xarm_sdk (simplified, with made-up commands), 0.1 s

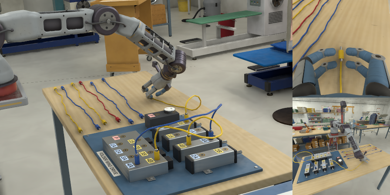R 849 260 19, -23 69 -69, 95 32 -1, 22, tips 18 -20 131, 18 18 131, -18 19 130, -18 -19 130. Base. Camera 151 -1615 661, 32 89 -31, 93 -36 -7
arm.set_servo_cartesian([848.8, 259.6, 18.5, -179.4, -46.7, 108.0])
arm.set_gripper_position(147)
arm.move_thumb(18.4, -19.5, 130.7)
arm.move_index(18.4, 18.3, 130.7)
arm.move_middle(-18.4, 18.6, 130.4)
arm.move_ring(-18.4, -18.8, 130.5)
base.move(0.0, 0.0, 0.0)

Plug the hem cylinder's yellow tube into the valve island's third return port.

arm.set_servo_cartesian([848.8, 259.6, 7.5, -179.4, -46.7, 108.0])
arm.set_gripper_position(99)
arm.move_thumb(18.4, -16.5, 130.8)
arm.move_index(18.4, 13.3, 130.7)
arm.move_middle(-18.4, 13.6, 130.4)
arm.move_ring(-18.4, -13.8, 130.5)
base.move(0.0, 0.1, 0.0)
